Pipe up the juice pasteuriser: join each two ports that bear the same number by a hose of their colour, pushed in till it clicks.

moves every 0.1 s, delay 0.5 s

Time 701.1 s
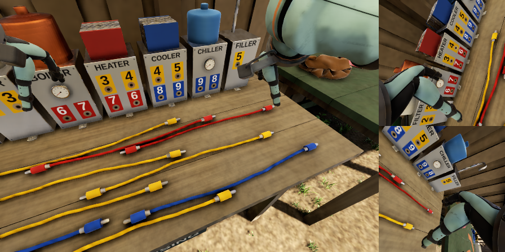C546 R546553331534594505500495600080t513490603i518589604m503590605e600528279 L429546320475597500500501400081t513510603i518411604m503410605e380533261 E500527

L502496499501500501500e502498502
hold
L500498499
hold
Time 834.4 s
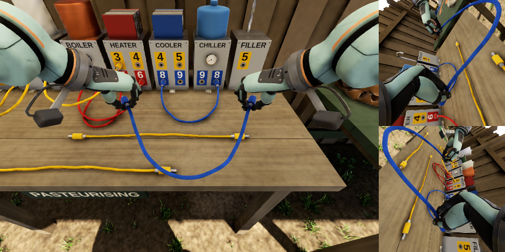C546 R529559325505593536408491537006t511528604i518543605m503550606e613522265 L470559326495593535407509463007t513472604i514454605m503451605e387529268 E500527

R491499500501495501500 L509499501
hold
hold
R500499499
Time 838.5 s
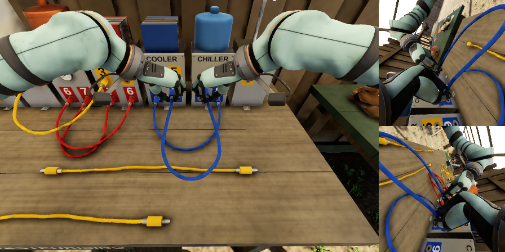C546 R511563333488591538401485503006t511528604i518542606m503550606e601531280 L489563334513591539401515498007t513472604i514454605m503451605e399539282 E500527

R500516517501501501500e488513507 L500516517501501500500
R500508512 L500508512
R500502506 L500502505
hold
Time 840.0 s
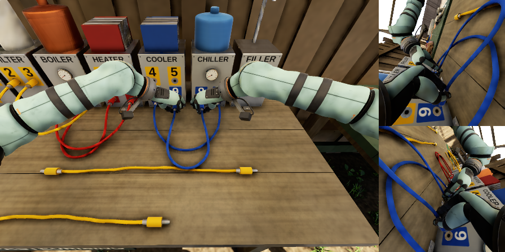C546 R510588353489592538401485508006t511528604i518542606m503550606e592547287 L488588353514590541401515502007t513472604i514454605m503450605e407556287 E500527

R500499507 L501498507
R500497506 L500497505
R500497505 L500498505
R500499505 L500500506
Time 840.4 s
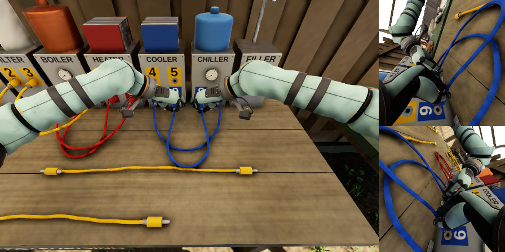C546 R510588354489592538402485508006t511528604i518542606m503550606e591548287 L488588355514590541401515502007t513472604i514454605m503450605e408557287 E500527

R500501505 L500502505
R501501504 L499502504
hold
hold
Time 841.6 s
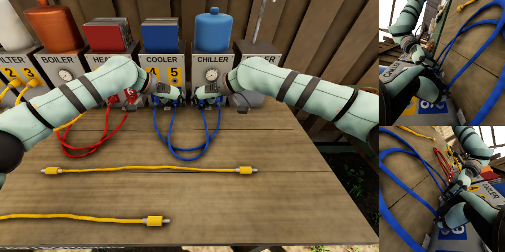C546 R510589360489592538401485507006t512528605i519543606m504550606e587550290 L489589361515590541401515502007t513472604i515454605m503451605e414558290 E500527

R503504515 L497503514
R504505515 L497504514
R504504514 L496504513
hold
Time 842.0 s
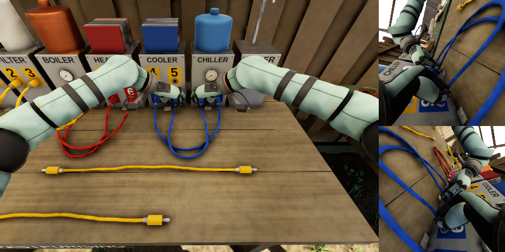C545 R510589363488592538401485507005t512528605i518543606m502549605e585551292 L488589364515590541401515502006t515471604i517454606m504451605e415559292 E500527

R505504513
hold
hold
hold
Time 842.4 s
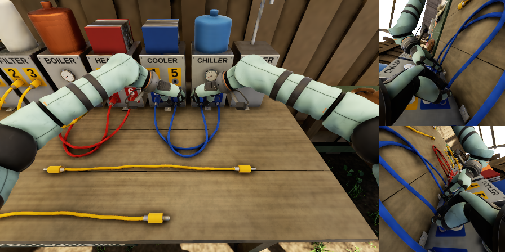C545 R510590366488592538401484507005t518529604i518543606m502549605e583553294 L488589367515590541401515503006t518470604i518453606m505450605e418560294 E500527

R503500504 L498503505t498475488i498521490
R501499499t499526489i498482491m502489496 L499501500t497477490i498520491m499510496
R501498497t499525490i498483492 L499499498t498478491i498518492e493495499
R501497495t499523490i498484492m501490496 L500498496t498480491
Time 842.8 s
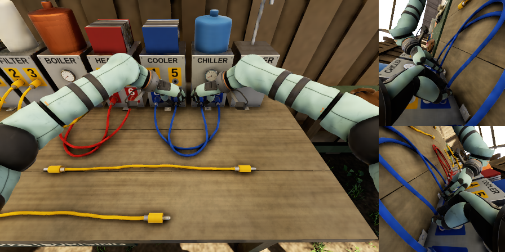C545 R510590367488592538401484506005t518529604i518543606m502550605e582554294 L488589367515590541401515503006t519470604i518453606m505450605e419560294 E500527

Rt499523491i499485493 Lt498480492i498517493m500509497
Rt500522491 Li497516493
Lt498480492i496515493m501508497
R500497497t500521492 Li493513494
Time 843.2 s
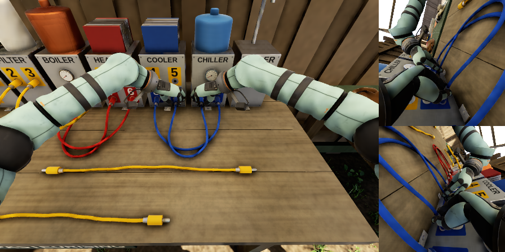C546 R510590364488592538401485507005t516529604i518543606m503550606e583552292 L488588364515590541401515502006t517470604i518453606m504450605e417559291 E500527

Rm502490496 Li492512495
hold
hold
Li497515493
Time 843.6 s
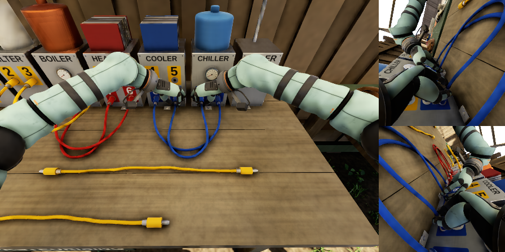C546 R510589362489592538401485508005t515529605i517543606m502550606e585551290 L488588362514590541401515502005t516471604i524456606m503450605e415557290 E500527

Ri500486494 Lt500481493
Rt501517494i500490496m500493497 Lt500485495i498511495m500506498
Rt500505498i501501499m500500498 L500498497t498496498i496501498m500500499
Rt499496500i502511500m500506499 Lt497505500i496492500m500495500
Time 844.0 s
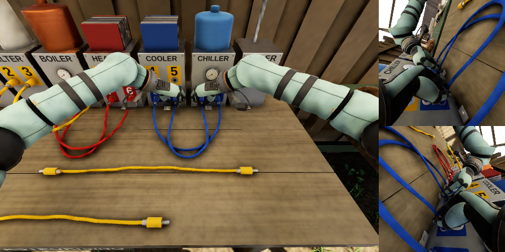C546 R510589362489592538401485508005t514528605i517543606m504550606e585551290 L488588362514590541401515502006t515471604i519454606m504450605e414557289 E500527

R500497497t499493500i501514500m500506499 Lt498507500i497489499m500494499
Rt499493499i501514499m500506499 Lt498508500i498489499m500494500
Rt499495500i501507500m500503500 Li499493500m500497500
Rt500498500i500502500m500501500 Lt499502500i500498500
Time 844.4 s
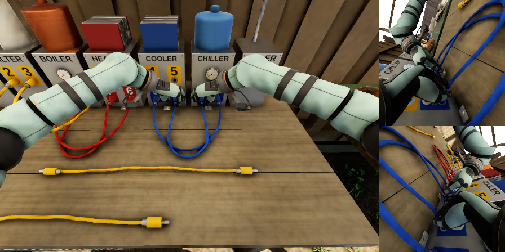C546 R510589362489592538401485508006t514528605i516543606m504550606e585551289 L488588362514590541401515502006t515471604i521455606m503450605e414557289 E500527

Rt500500501 Lt500499500
R500498498t500501500i500499500 Li500501500
R500497498i500499500 L500497498
R500496498 L499496498
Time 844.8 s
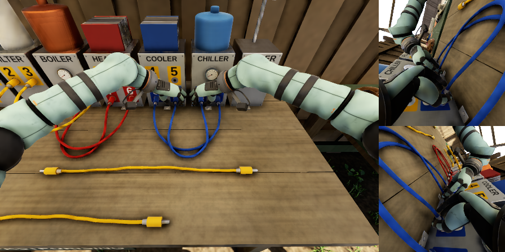C546 R510589362489592538401485508021t513522604i518557605m504557605e585551290 L488588362514590541401515502022t513478604i518444605m503443605e414557290 E500527

R500495498 L499495498
R501490496 L498490496500499500500
R502482492500501500500 L496482492500498500500
R504473485500504499500 L490473485500494500500
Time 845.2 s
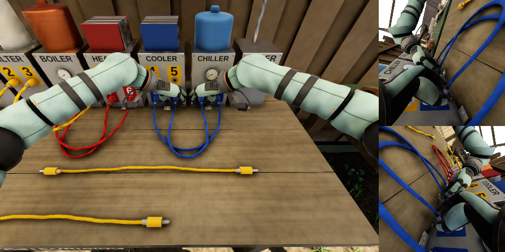C546 R510589362489592538401485508023t513521605i518557605m504557605e585551290 L488588362514590541401515502023t513478604i518443605m503443605e414557290 E500527

R506466477499507499500 L482466478499488500500
R507462470499511500500 L474464471498483500500
R508463465499514500500 L468465465498479500500
R509469464499517499500 L464469463497475501500
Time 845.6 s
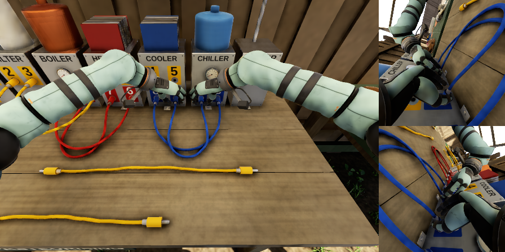C546 R510586361489592538402485508022t513522604i518557605m504557605e586549289 L487585361514590541401515501022t513478604i518443605m503443605e413555289 E500527

R510475464499521499500 L461475464497472501500
R511481465498525499500 L459482466497471500500
R510486468497527500500 L459487468497471500500
R510491471497528500500e495475491 L459491471497472501500
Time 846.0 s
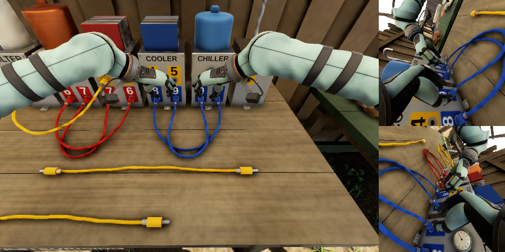C546 R513571351495592539403485522022t513522604i518557605m504557605e594538285 L478571351505591542403515480022t513478604i518443605m503443605e401545283 E500527

R510495473497529499500 L460495473497473501500
R510498474497529499500 L461498474497473501500
R510500475497529499500 L462500476497473501500
R510500476497529498500 L463500477497473501500
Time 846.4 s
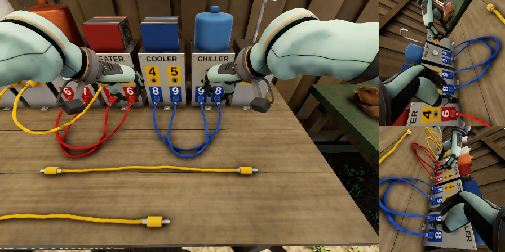C546 R518561335509593537416487553022t513522604i518557605m504557605e601523277 L460561336488592537420513441022t513478604i518443605m503443605e386532268 E500527

R510500477497529498500 L463500477497474501500
R509501478497527499500 L466500478497476501500
R508501481497524499500 L470500481497479501500
R507500486498518499500 L478500486498484501500
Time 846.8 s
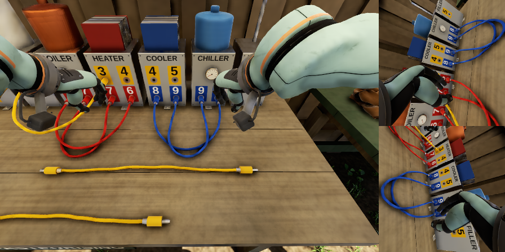C546 R523560323523594526447489584022t513522604i518557605m504557605e599512273 L442560324475593526451510414022t513478604i518443605m503443605e379526255 E500527

R505499490499512499500 L486499490498490501500
R503499494499507499500 L493498495499494501500
hold
L501499499500500500500
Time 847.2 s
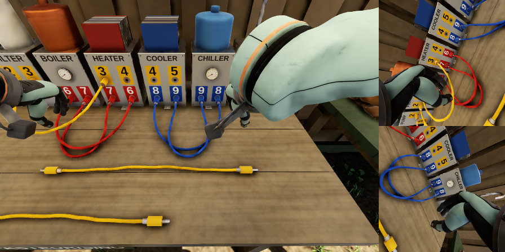C546 R528561313532594512485493599022t513522604i518557605m504557605e590502271 L426561314467594511486507401022t513478604i518443605m503443605e375525245 E500527

hold
hold
hold
hold
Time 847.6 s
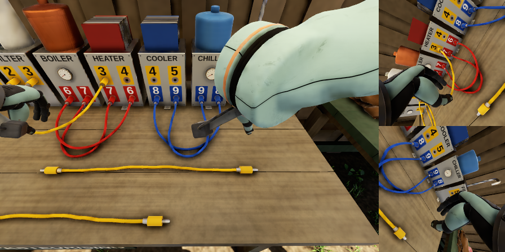C546 R530561310535594505501494600022t513522604i518557605m504557605e585497269 L420561310466594505500506400022t513478604i518443605m503443605e374524242 E500527

hold
R501499500 L501498500
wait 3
B498500500
B490500501
